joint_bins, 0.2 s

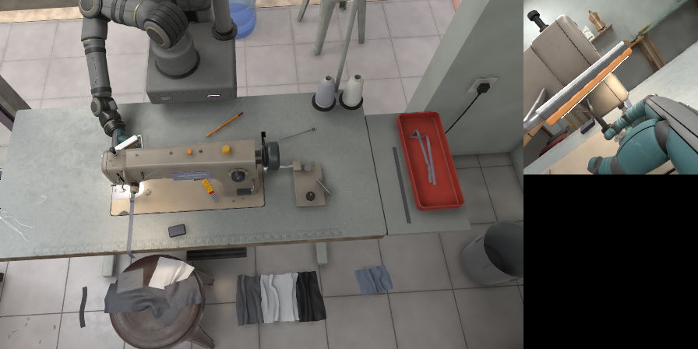R joints 125 92 53 122 17 31 -49, 375 -120 826, 43 90 -12, 90 -44 -7, 15, tips 12 20 105, 13 58 105, 5 37 62. Torso joints 516. Base. Camera 990 253 1942, -43 0 -91, 6 100 -2

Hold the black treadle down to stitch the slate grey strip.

128 123 129 120 128 139 132 46 128 128 128 128 128 128 128 128 128 128 128 128 128
